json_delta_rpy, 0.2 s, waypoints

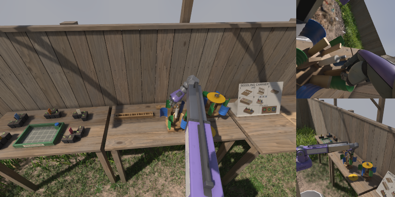R 736 -141 215, 28 19 -94, -55 84 0, 4, tips 15 39 121, 23 59 122, 6 57 123, -8 29 64, -17 31 56. Base. Camera 41 157 875, 77 -12 -63, -15 -99 0

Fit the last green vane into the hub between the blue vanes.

{"arm": {"position": {"x": 0.1, "y": 0.3, "z": -6.1}, "grip": 0.00, "thumb": {"thumb_x": -2.3, "thumb_y": 10.2, "thumb_z": -4.1}, "index": {"index_x": -0.6, "index_y": -2.9, "index_z": -0.9}, "middle": {"middle_x": -0.5, "middle_y": -8.6, "middle_z": -3.9}, "ring": {"ring_x": 0.4, "ring_y": 0.5, "ring_z": -0.9}, "little": {"little_x": 0.9, "little_y": 0.1, "little_z": 1.2}}, "base": {"forward": 0.1, "left": -0.2, "turn_left": 0.0}}
